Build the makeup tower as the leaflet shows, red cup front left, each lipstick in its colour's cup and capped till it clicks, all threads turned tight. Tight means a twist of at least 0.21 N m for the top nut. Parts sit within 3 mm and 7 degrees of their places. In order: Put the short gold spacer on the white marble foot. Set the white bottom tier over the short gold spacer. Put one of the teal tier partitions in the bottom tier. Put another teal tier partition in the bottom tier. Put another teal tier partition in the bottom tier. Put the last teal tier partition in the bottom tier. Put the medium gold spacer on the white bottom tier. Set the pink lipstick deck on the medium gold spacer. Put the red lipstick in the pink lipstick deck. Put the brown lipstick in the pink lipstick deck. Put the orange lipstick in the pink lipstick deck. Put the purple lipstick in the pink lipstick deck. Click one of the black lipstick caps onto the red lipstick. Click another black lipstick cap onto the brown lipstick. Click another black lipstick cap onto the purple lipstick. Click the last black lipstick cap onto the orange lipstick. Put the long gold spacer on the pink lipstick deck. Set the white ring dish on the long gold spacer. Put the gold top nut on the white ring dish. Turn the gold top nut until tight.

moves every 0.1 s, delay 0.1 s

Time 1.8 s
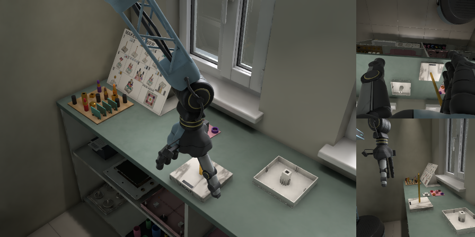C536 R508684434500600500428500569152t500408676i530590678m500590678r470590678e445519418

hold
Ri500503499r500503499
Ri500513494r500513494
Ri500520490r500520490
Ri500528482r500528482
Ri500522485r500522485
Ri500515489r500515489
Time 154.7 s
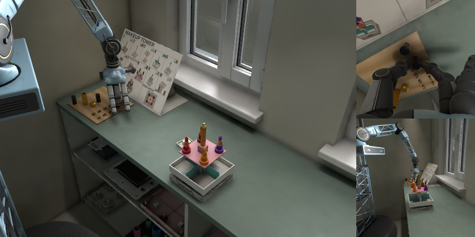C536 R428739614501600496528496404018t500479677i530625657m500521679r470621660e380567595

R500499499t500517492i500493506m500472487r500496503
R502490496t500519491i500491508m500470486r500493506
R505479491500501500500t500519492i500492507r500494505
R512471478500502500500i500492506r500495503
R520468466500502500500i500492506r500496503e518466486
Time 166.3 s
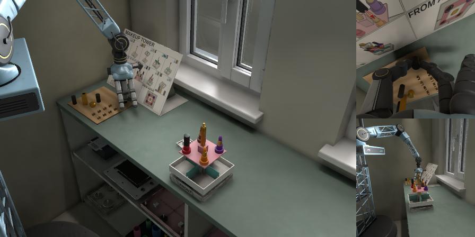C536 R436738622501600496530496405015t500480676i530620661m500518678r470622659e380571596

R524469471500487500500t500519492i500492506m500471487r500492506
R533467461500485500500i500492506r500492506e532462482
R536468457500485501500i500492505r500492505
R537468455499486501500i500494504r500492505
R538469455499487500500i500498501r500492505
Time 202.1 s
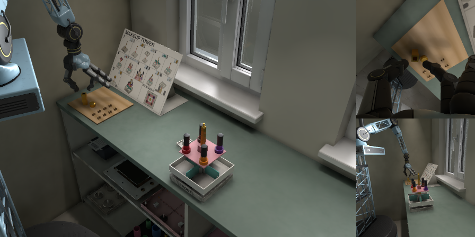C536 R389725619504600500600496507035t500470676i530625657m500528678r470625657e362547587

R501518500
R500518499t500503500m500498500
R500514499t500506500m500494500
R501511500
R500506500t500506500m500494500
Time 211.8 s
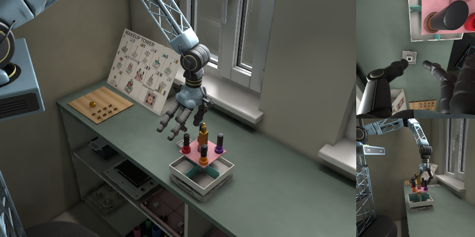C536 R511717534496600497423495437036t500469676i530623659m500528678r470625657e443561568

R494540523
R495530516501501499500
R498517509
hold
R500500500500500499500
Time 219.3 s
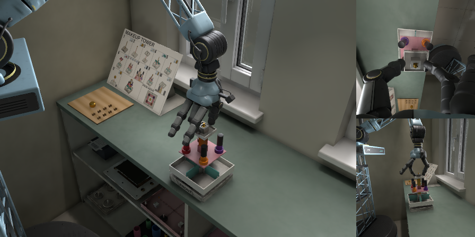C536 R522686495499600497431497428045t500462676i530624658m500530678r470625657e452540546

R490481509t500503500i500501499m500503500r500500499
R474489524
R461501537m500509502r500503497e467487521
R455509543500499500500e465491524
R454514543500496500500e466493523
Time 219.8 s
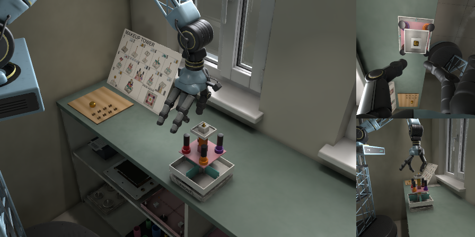C536 R510682506499600497431498428041t500466676i530624657m500531678r470624657e441533550

R454516543500493501500e468494520
R454517543500490501500e470495517
R454518544500487501500e471495515
R454519543500485500500e473496514
R455519542500483500500e474497513
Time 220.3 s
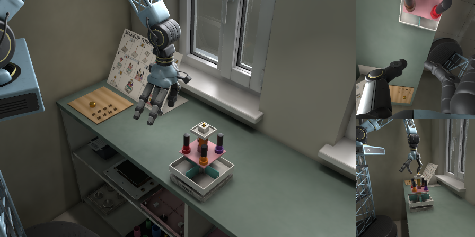C536 R486691529500600497444497417042t500466676i530625657m500532678r470625657e425530561

R455520542500482501500e476499512
R455520543500481501500e477501512
R454520543501480501500e477502513
R454520543501480500500
R455521542500479500500
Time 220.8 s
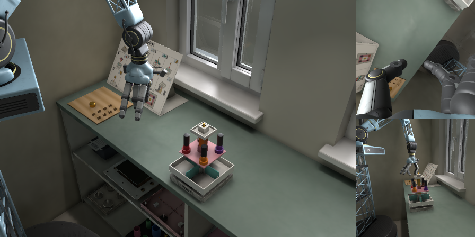C536 R462701552500600497476497403042t500466676i530625657m500532678r470625657e411530568

R455521542500478501500
R455521542500477501500
R455521542501477501500e476511515
R455521542501477500500e475513515
R456521542500476500500
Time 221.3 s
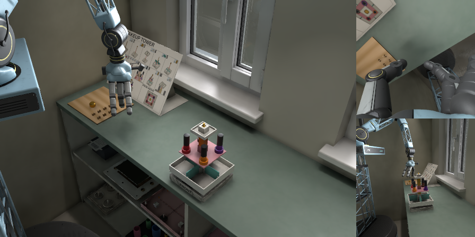C536 R439713574501600497517497401043t500466676i530625657m500532678r470625657e398535576

R456521543500476500500
R455522542501475501500
R455522542501475501500
R457522542500474500500
R457522540500475500500e461523514
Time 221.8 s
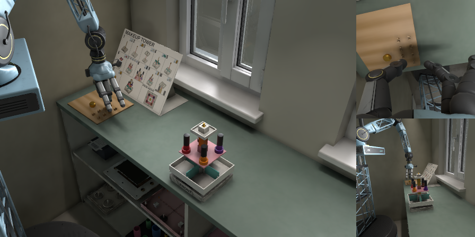C536 R416724597501600497558497419043t500466676i530625657m500532678r470625657e382544585

R461520536501477500500e467522511
R470516529501482500500e476517507
R478512521501487500500e484513505
R486508512501492500500
R495503505
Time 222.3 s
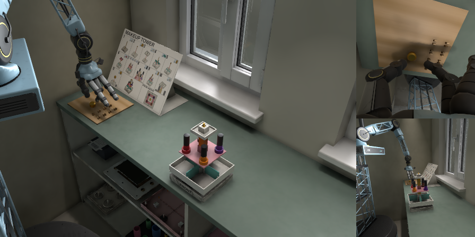C536 R399733613503600498582496443043t500466676i530625657m500532678r470625657e364555591

hold
hold
hold
R500507500
R499514500
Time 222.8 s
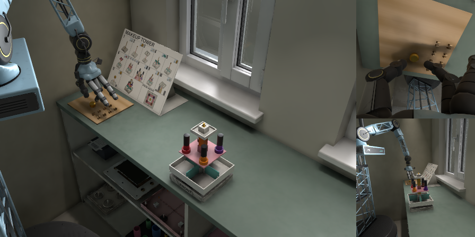C536 R399734613503600498583497444043t500466676i530625657m500532678r470625657e364556591

R499518500
R500517501t500502500m500498500
R501515499t500505500m500495500
R500511499
R499506500t500505500m500495500
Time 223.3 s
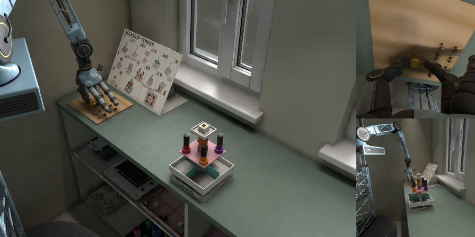C536 R399742613503600498583497444038t500468676i530625657m500529678r470625657e367563594

Rt500505500m500495500
R501500500t500505500m500495500
Rt500505500m500495500
Rt500505500m500495500
Rt500503499i500499501m500495498
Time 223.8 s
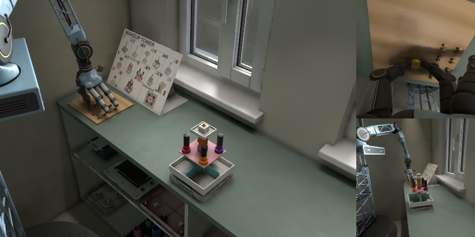C536 R399743613503600498583497444026t500474676i530625657m500523678r470625657e368564594

R500499500t500508497i500495504m500487495r500495505
R500490500t500513495i500493506m500480492r500493506
R501478498500499500500t500514495i500492506m500479492r500493506
R508465492500496500500t500514495i500492506m500478492r500492506
R516459484500491501500i500492506r500492506
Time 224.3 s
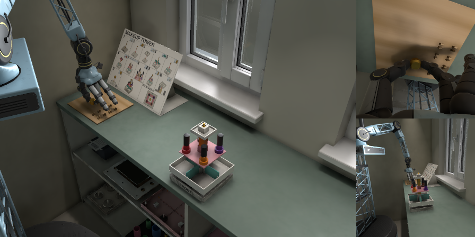C536 R399737613503600499584497445022t500476675i530617662m500522678r470618663e367560593

R527460474499486501500i500492505r500492506
R536464466499482500500i500492505r500492505
R540468462499479500500i500492505r500492505
R542471461500479500500i500492505r500492505
R542473460500478501500i500492504r500492505
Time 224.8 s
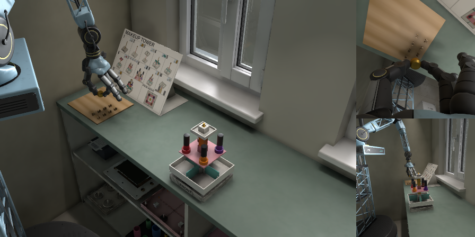C536 R415718597503600499596497473022t500476675i530606670m500521678r470606671e385539582

R542474459499478501500i500492504
R543475459499478500500i500493504
R542476459499478500500
R543477459499478500500
R544478459500478500500
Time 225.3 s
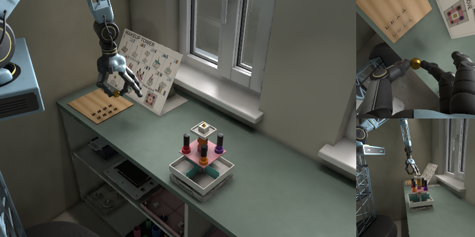C536 R437705576503600501599497514022t500476675i530596676m500521678r470600675e412524563

R544479459500478501500
R544479458499478501500
R544480458499478500500
R543480459500477500500
R543480459500478500500
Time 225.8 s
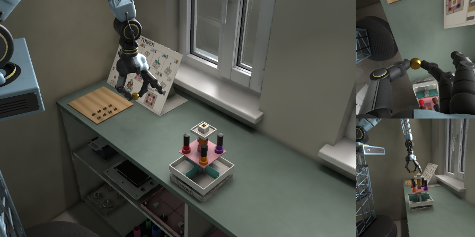C536 R460694554503600502585497553022t500476675i530595676m500521678r470600675e431514539

R543481459500479500500e519489457
R541483461500479500500e517491458
R540484463499479500500e517493457
R541484462499479500500e516494456
R541484461500479500500e515495456
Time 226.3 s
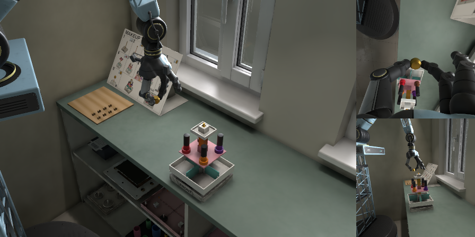C536 R482684533502600502558497582022t500476675i530595676m500521678r470600675e442508515

R541484462500479500500
R541485462500479500500
R542486462500479500500
R543487460500479500500
R542488460500479500500
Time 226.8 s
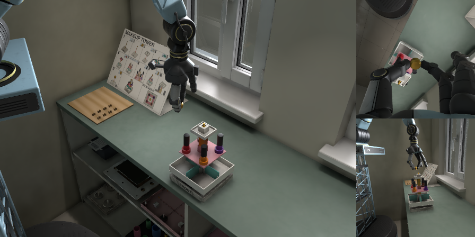C536 R503677512501600503522497598022t500476675i530595676m500521678r470600675e449507491

R539491463501480500500
R534495468501483499500
R525501476500487499500
R516503485500492499500
R507503494500496500500
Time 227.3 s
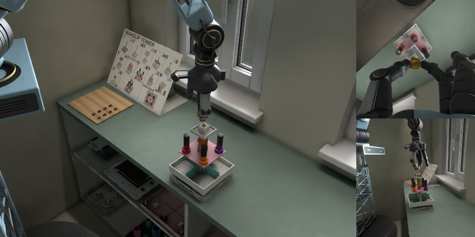C536 R520674496500600503491497600022t500476675i530595676m500521678r470600675e455511473

hold
hold
R500499501499501499500
R500500500
R500500500500500500500
